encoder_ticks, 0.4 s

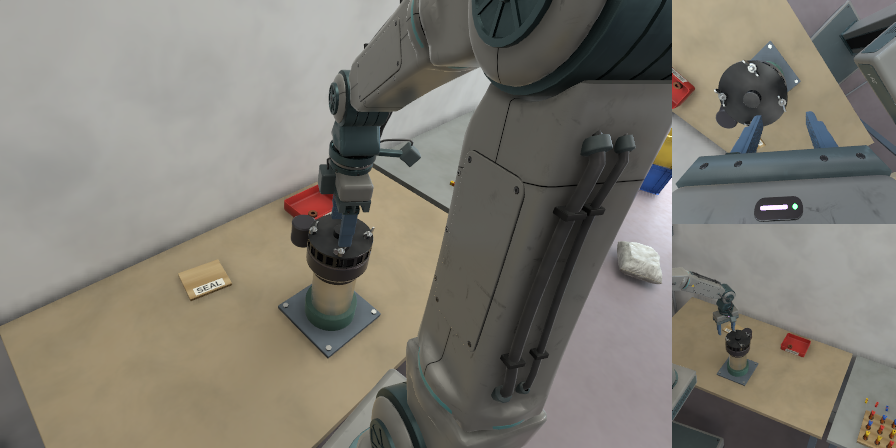R joints 31 3 -3 125 1 52 94, 356 -201 1096, 0 1 -100, -78 63 0, 60. Torso joints 579. Base. Camera 65 210 1529, 45 -61 -65, -75 -66 10
2402,2086,2009,3470,2057,2637,3115,60,579,0,0,2048

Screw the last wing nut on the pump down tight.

2328,2044,2074,3453,2055,2698,3173,60,579,0,0,2048
